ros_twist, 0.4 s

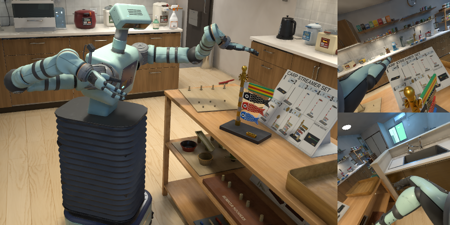R 296 -479 342, 72 57 -39, 53 -82 -21, 81, tips 13 -10 103, 18 89 104, 3 90 105. L 668 99 330, 45 -23 -86, -73 -64 -21, 25, tips 47 -87 63, 22 -121 81, 3 -129 86. Base. Camera 748 -1523 732, -24 89 -39, 96 27 3

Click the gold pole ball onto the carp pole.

right_twist: {linear: {x: 0.000, y: 0.000, z: 0.000}, angular: {x: 0.00, y: 0.00, z: 0.00}}
right_gripper: {position: 0.081}
right_thumb: {thumb_x: 0.000, thumb_y: 0.000, thumb_z: 0.000}
right_index: {index_x: 0.000, index_y: 0.000, index_z: 0.000}
right_middle: {middle_x: 0.000, middle_y: 0.000, middle_z: 0.000}
left_twist: {linear: {x: 0.040, y: -0.017, z: -0.048}, angular: {x: 0.71, y: 0.14, z: 0.19}}
left_gripper: {position: 0.025}
left_thumb: {thumb_x: 0.000, thumb_y: 0.000, thumb_z: 0.000}
left_index: {index_x: 0.000, index_y: 0.000, index_z: 0.000}
left_middle: {middle_x: 0.000, middle_y: 0.000, middle_z: 0.000}
cmd_vel: {linear: {x: 0.000, y: 0.000}, angular: {z: 0.000}}
